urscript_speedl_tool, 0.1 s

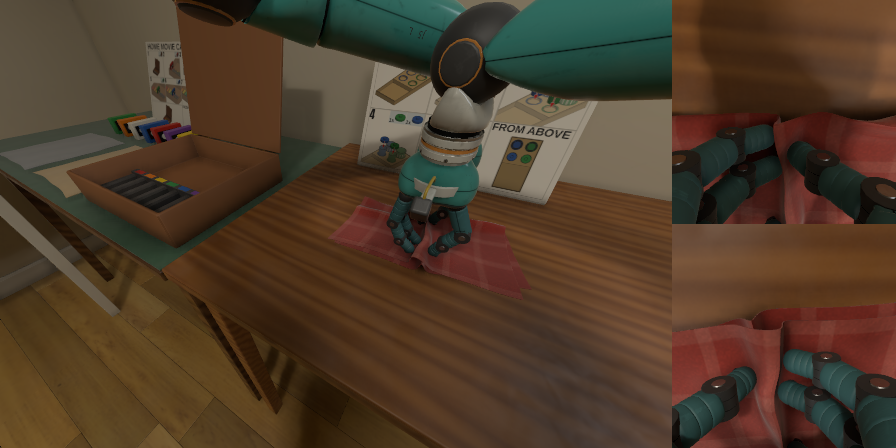R 126 244 266, 2 100 9, -88 -2 47, 15, tips 0 -27 145, 12 8 146, -12 3 146. L 168 244 340, -4 100 -6, 88 1 -47, 5, tips 0 11 146, 12 -14 146, -12 -8 147. Base. Head 30 38. Camera 262, 0 62 79, 100 0 0

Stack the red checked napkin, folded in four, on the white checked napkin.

speedl(in_tool([0.000, 0.000, 0.000, 0.00, 0.00, 0.00]), a=5) # right
rq_move(229) # right
set_thumb([0.000, 0.000, 0.000]) # right
set_index([0.000, -0.011, 0.000]) # right
set_middle([0.000, 0.000, 0.000]) # right
speedl(in_tool([0.000, 0.000, 0.000, 0.00, 0.00, 0.00]), a=5) # left
rq_move(251) # left
set_thumb([0.000, 0.000, 0.000]) # left
set_index([0.000, 0.000, 0.000]) # left
set_middle([0.000, 0.014, 0.002]) # left
set_base([0.000, 0.000, 0.00])
set_head([0.00, 0.00])
